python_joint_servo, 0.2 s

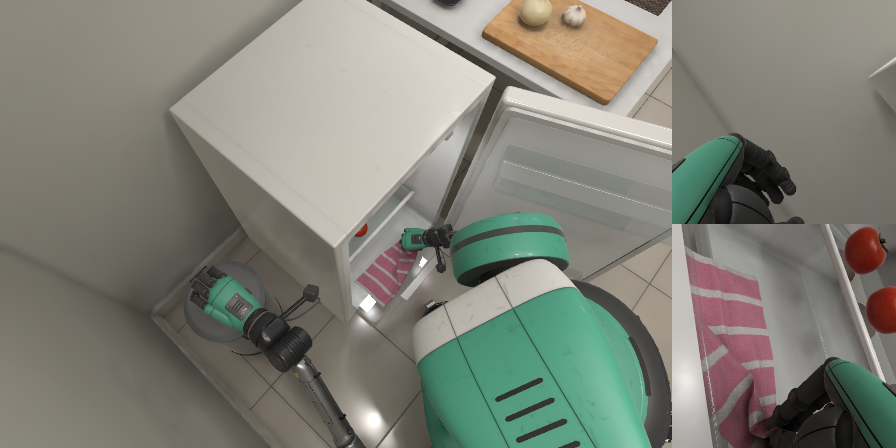R joints 0 19 13 44 -22 16 26, 198 -497 144, -8 -26 -96, 99 -9 -6, 0, tips 14 41 123, 22 50 126, 4 50 125, -13 47 122, -28 49 109. L joints 78 -3 -48 89 8 -43 27, 691 -209 804, 55 -46 -70, -54 44 -72, 20, tips 15 -29 125, 21 -64 125, 4 -64 125, -12 -65 122, -28 -68 109. Torso joints 21. Camera 425 42 1637, 2 -40 -92, -100 5 -5
right.servo_j([0.008, 0.332, 0.233, 0.766, -0.378, 0.274, 0.446])
right.gripper.move(0.000)
right.move_thumb(0.014, 0.041, 0.123)
right.move_index(0.022, 0.050, 0.126)
right.move_middle(0.004, 0.050, 0.125)
right.move_ring(-0.013, 0.047, 0.122)
right.move_little(-0.028, 0.049, 0.109)
left.servo_j([1.358, -0.050, -0.846, 1.551, 0.136, -0.750, 0.475])
left.gripper.move(0.020)
left.move_thumb(0.015, -0.029, 0.125)
left.move_index(0.021, -0.064, 0.125)
left.move_middle(0.004, -0.064, 0.125)
left.move_ring(-0.012, -0.065, 0.122)
left.move_little(-0.028, -0.068, 0.109)
torso.move(0.021)

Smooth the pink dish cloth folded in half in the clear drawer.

right.servo_j([0.039, 0.389, 0.105, 0.726, -0.380, 0.190, 0.540])
right.move_thumb(0.021, 0.080, 0.098)
right.move_index(0.018, 0.023, 0.111)
right.move_middle(0.005, 0.038, 0.118)
left.move_thumb(0.015, -0.029, 0.124)
left.move_middle(0.004, -0.064, 0.126)
left.move_ring(-0.013, -0.065, 0.122)
